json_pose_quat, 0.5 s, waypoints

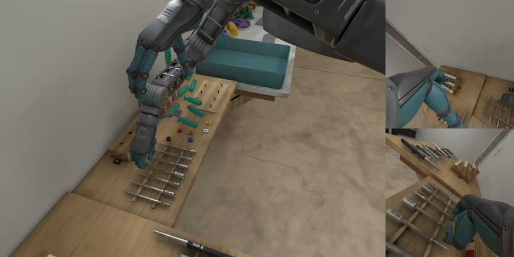R 504 -174 28, 2 -3 -100, 85 53 0, 5, tips 17 33 107, 18 61 108, 6 43 74, -10 40 66. L 514 -7 422, 0 0 -100, -100 0 0, 96, tips 15 12 123, 21 -106 124, 4 -106 125, -13 -107 122. Base. Camera 733 369 667, -46 -60 -65, -79 61 0
{"right": {"position": [0.504, -0.174, 0.028], "rotation": [0.018, 0.482, 0.876, -0.008], "gripper": 0.005, "thumb": [0.017, 0.033, 0.107], "index": [0.018, 0.061, 0.108], "middle": [0.006, 0.043, 0.074], "ring": [-0.010, 0.040, 0.066]}, "left": {"position": [0.514, -0.007, 0.422], "rotation": [0.000, 0.707, -0.707, 0.000], "gripper": 0.096, "thumb": [0.015, 0.012, 0.123], "index": [0.021, -0.106, 0.124], "middle": [0.004, -0.106, 0.125], "ring": [-0.013, -0.107, 0.122]}, "base": [0.000, 0.000, 0.000]}

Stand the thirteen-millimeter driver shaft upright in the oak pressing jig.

{"right": {"position": [0.505, -0.176, 0.009], "rotation": [0.019, 0.483, 0.876, -0.008], "thumb": [0.018, 0.032, 0.106], "middle": [0.006, 0.044, 0.075]}}
